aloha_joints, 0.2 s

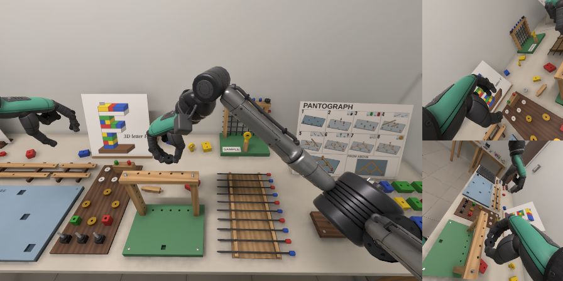R joints 61 10 -49 98 63 -86 -8, 438 107 1036, -2 2 -100, 25 97 2, 17, tips 16 29 124, 24 62 125, 6 60 125, -10 42 56, -22 42 51. L joints 13 77 6 103 91 -62 -15, 500 399 1061, 14 -6 -99, -89 43 -15, 46, tips 15 -16 125, 24 -77 125, 6 -78 126, -10 -40 66, -22 -40 59. Torso joints 290. Base. Head 0 35. Camera 122 0 1354, 77 0 -64, 0 -100 0
[0.224, 1.336, 0.097, 1.799, 1.583, -1.083, -0.269, 0.48, 0.015, -0.016, 0.125, 0.024, -0.077, 0.125, 0.006, -0.078, 0.126, -0.010, -0.040, 0.066, -0.022, -0.040, 0.059, 1.063, 0.174, -0.855, 1.706, 1.099, -1.495, -0.145, 0.18, 0.016, 0.029, 0.124, 0.024, 0.062, 0.125, 0.006, 0.060, 0.125, -0.010, 0.042, 0.056, -0.022, 0.042, 0.051, 0.290, 0.000, 0.000, 0.000, 0.000, 0.618]

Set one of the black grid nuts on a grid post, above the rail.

[0.220, 1.335, 0.104, 1.798, 1.585, -1.083, -0.271, 0.48, 0.015, -0.016, 0.125, 0.024, -0.076, 0.125, 0.006, -0.078, 0.126, -0.010, -0.040, 0.065, -0.021, -0.040, 0.058, 1.131, 0.048, -0.937, 1.576, 1.085, -1.430, -0.135, 0.02, 0.017, 0.046, 0.119, 0.023, 0.052, 0.123, 0.006, 0.053, 0.122, -0.010, 0.042, 0.056, -0.021, 0.041, 0.052, 0.289, 0.000, 0.000, 0.000, -0.001, 0.618]
